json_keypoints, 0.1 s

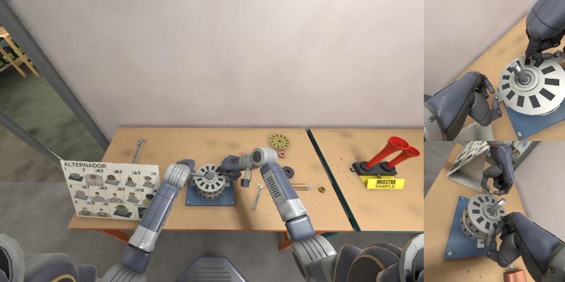R 478 -74 120, 0 -1 -100, 45 90 -1, 7, tips 17 31 106, 18 63 108, 6 43 72, -10 41 63, -21 39 57. L 478 93 121, -1 0 -100, -100 4 1, 8, tips 17 -31 106, 18 -63 108, 6 -44 71, -10 -41 61, -22 -39 56. Base. Head 0 50. Camera 109 -1 810, 64 0 -77, 0 -100 0
{"right": {"points": [478.3, -72.7, 239.5, 472.0, -85.5, 119.7, 483.9, -61.7, 119.4], "thumb": [17.5, 31.4, 105.8], "index": [17.9, 62.7, 108.2], "middle": [6.2, 43.1, 72.0], "ring": [-9.6, 40.6, 63.3], "little": [-21.4, 39.4, 56.9]}, "left": {"points": [478.4, 92.4, 240.8, 463.8, 93.4, 120.9, 491.4, 92.4, 120.7], "thumb": [17.3, -31.1, 106.4], "index": [17.7, -63.2, 108.2], "middle": [6.3, -44.0, 71.1], "ring": [-9.9, -41.0, 61.3], "little": [-21.8, -39.4, 55.8]}, "base": [0.0, 0.0, 0.000], "head": [0.001, 0.872]}

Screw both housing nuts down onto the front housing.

{"right": {"points": [479.3, -70.7, 239.8, 477.3, -85.1, 119.9, 479.1, -58.6, 119.7], "thumb": [17.6, 31.2, 105.9], "index": [17.9, 63.3, 108.1], "middle": [6.3, 43.1, 74.0], "ring": [-9.6, 40.6, 65.3], "little": [-21.4, 38.9, 58.5]}, "left": {"points": [478.2, 92.5, 241.0, 465.2, 89.0, 121.0, 490.7, 98.5, 121.0], "thumb": [17.2, -31.1, 106.4], "index": [17.7, -63.2, 108.1], "middle": [6.3, -44.0, 73.1], "ring": [-9.9, -41.2, 64.3], "little": [-20.8, -39.4, 59.8]}, "base": [0.0, 0.1, 0.000]}
